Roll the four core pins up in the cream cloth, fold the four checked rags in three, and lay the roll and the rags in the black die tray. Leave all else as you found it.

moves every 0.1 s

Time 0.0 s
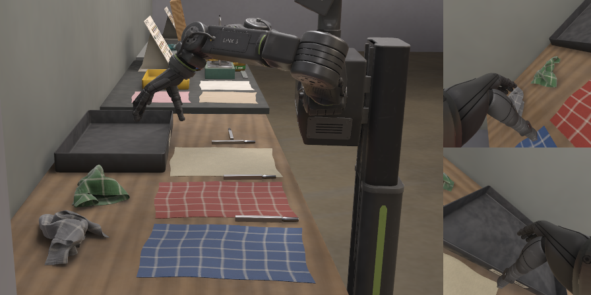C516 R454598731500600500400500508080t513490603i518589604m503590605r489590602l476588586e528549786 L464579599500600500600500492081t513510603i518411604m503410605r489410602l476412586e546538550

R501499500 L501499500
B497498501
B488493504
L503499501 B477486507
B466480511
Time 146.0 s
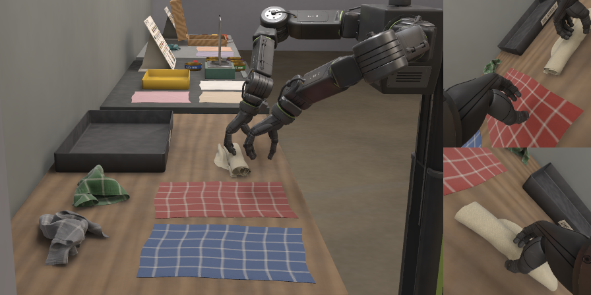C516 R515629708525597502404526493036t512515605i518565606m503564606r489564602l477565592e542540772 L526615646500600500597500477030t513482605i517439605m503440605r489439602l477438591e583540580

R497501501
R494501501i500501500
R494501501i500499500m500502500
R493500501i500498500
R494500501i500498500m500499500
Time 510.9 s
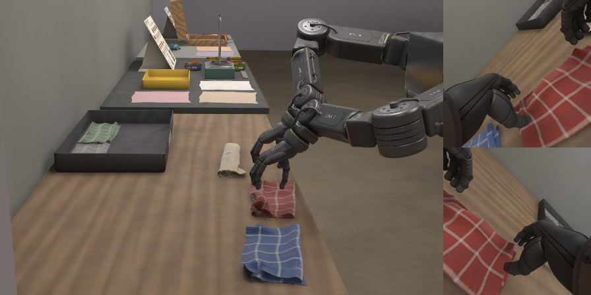C516 R532623653497600500400497503044t513511605i518568605m504567605r490568602l477570591e567545719 L530623612496600501600504493044t513489604i518433605m503432605r489431602l477430592e585570541

R501503501 L501503500
R501507501 L501507500
R500512501500500499500e498506496 L502512500499499499500
R500515500e498507496 L502514500
R500517500e497509495 L502516500e499506503
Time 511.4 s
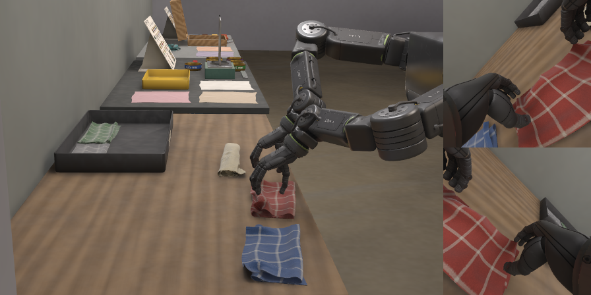C516 R531627653497600500400497503044t513511605i518568605m504567605r490568602l477570591e566546719 L530627612497600500600503493044t513489604i518433605m503432605r489431602l477430592e585571541

R501518500500500499500e498512496 L502518500500500499500e499506504
R501517500e498513497 L502517500
R501517500e498512496 L503517500
R502515500e498509495 L503515501
R501512501e499508497 L503513500
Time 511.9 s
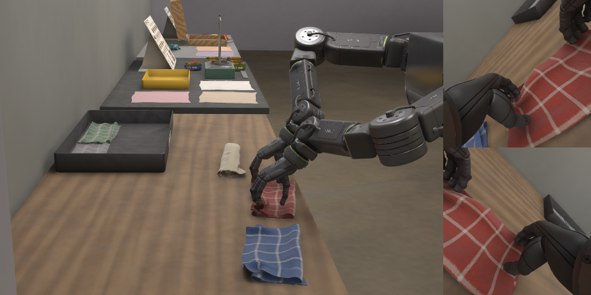C516 R532635653498600500400498503044t513511605i518568605m504567605r490568602l477570591e565551717 L530635612498600500600502493044t513489604i518433605m503432605r489431602l477430592e585574542

R501508501 L502508500
hold
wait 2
Lm500501500
R501500500
R501502500 L501502501r500501500
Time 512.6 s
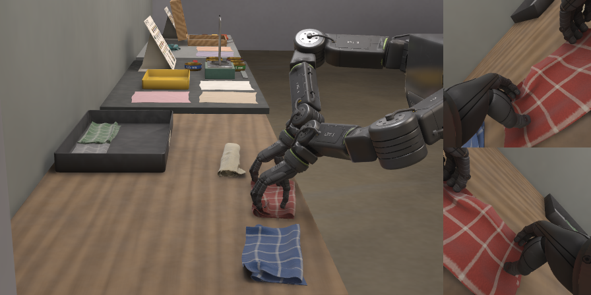C516 R532636653498600500400498503044t513511605i518568605m504567605r490568602l477570591e565552717 L531636612498600500600502493044t513489604i518433605m503432605r489431602l477430592e586576542

R501503500500501500500 L501503501
R501503500 L501503501
R501504500
hold
R501503501t501502500i500497500m500498500r500497500l500497500 L500503500t500498500i500503500m500503500r500502500l500502500
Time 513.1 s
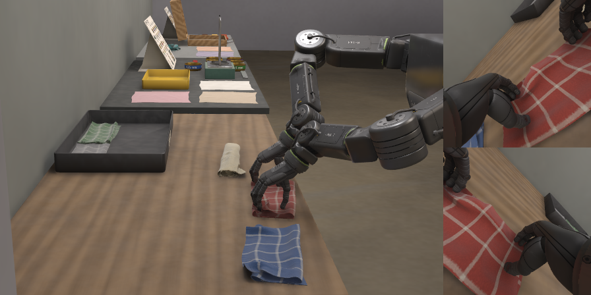C516 R532637653498600500400498504043t512511604i518568605m504567605r490568602l477570591e565553716 L531637612498600500600502493044t512489604i518432605m503433605r489432602l477430592e586576543

R500503501t501508500i500496500r500494500l500494500 L499503500t501493500i500504500m500502500r500506500l500506500
R499503501t501516498i500492499m500496499 L498503501t501484498i500508499m500504499
R497503501t502523496i500489499m500494499r500496500l500496500 L497503501t502477496i500511498m500505499r500505500l500505500
R496503501t502521495i500490498m500493499r500496500l500496500 L496503501t502479495i500510498m500506499r500504500l500504500
R496503501500500501500t502515496i500491499m500493500r500495500l500495500 Lt501485496i500509498m500507499r500505500l500505500
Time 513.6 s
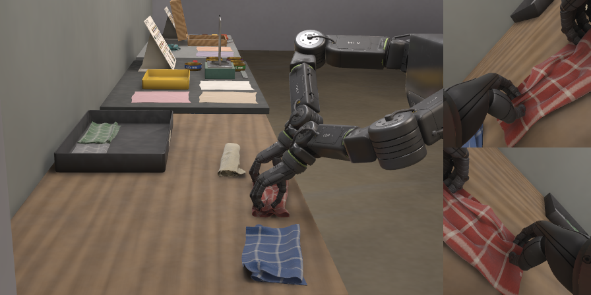C516 R531637653498600500400498504017t514530602i518558604m504561604r490562602l477563591e565553716 L529637612498600500600502493017t514470601i518443604m503439604r489439602l477437592e585576543

R498502500t501509497i500492498m500493499r500494500l500494500 L498502500t501491498i500507499m500506500r500505500l500506500
R499502500i500493499m500494500r500494500l500494500 L499502500i500507499m500505500r500505500l500505500
R498502500t500506499i499493499r500495500l500495500 L498503500500500501500t500494499i500507499m500505500r500504500l500504500
R497503500t500506498m500496500r500496500 L497503500t500493498i500507499m500505500r500504500l500504500
R497503501t500508497i500493498m500496500r500497500l500497500 L497503500t500492498i499507499r500504500l500504500
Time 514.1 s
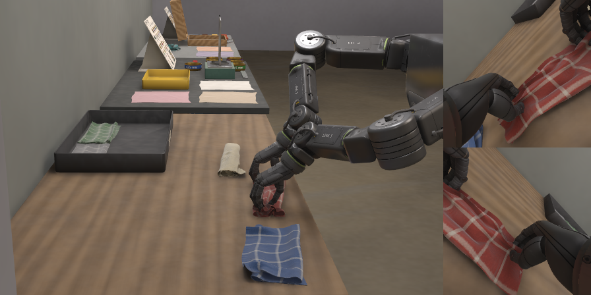C516 R529637653497600500400497504007t514534601i517552604m504554603r490553602l477555591e565554716 L528637612497600500600503493006t514466601i518448604m503446604r489447602l477445592e585576544

R497504501500500500500t501510497i500492498m500496500r500497500l500497500 L497503500t501491497i499507499m500504500l500504500
R497504501r500497500 L497504500t501490496i499508498m500504499r500503500l500503500
R497503501t501511496m500497500l500498500 L496504500m500504499r500503500l500503500
R496504501500500500500t501512496i500492498m500497500r500497500l500498500 L496504500t501489496m500504499
R496504501t501513495 L496504500500500500500i500508497r500502500
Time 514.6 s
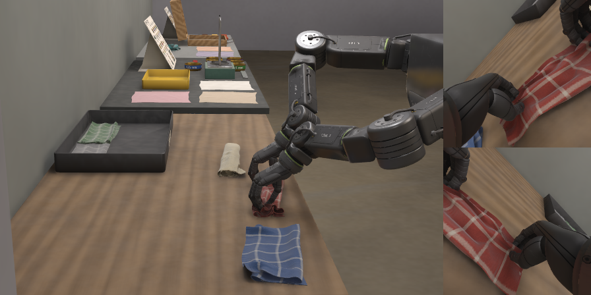C516 R528637653497600500400497504006t514533602i518551604m504551604r489550602l477551591e565554716 L527637612497600500600503493004t514466601i517450604m503449604r489450603l477449592e584576544

R496504501m500497500 L496504500m500504499l500501500
R497504501500500500500i499492497m500497499r500498500l500498500 Lr500502500l500502500
Lt501488496
R499503501t501514494i499491497m500497499
Li500509497m501504499
L500503499t501488495
Lr500502499
hold
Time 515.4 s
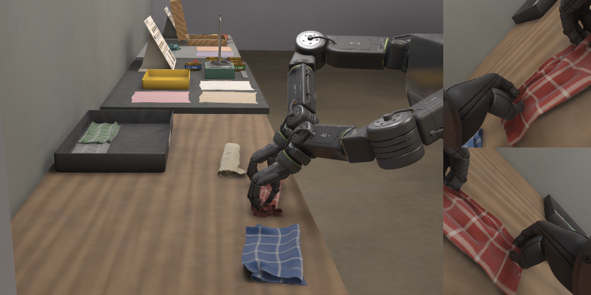C516 R527637653497600500400497504005t514532602i517550604m504550603r489548603l477549591e565554716 L526637612496600500600504493003t514465602i518450604m504449604r489452603l477451592e584576544

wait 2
R501500501 L500501500
R501497501 L501497500l500501500
R501493501 L501493500
R502489501 L502489500t501488495i499510497
R503485501m500498500 L503486500m500504499
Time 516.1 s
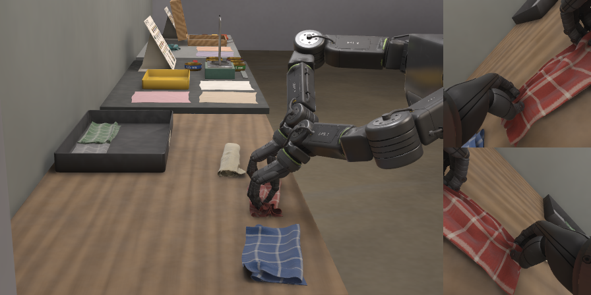C516 R527635654497600500400497504002t513535601i517550604m504549603r489548603l477549591e565553717 L526635612497600500600503493002t514464602i518449605m504450604r489453602l477452592e584576544

R503484500t502512496r500499500 L503484500
R503484500 L503484500t501487495r501502500l500501500
R502485500i500491497m500497499l500499500 L502485500i500511496m500504498
R502487501t502512495m500496499r500498499l500498500 L502487500
R502489501i500490497 L502489500m500505498
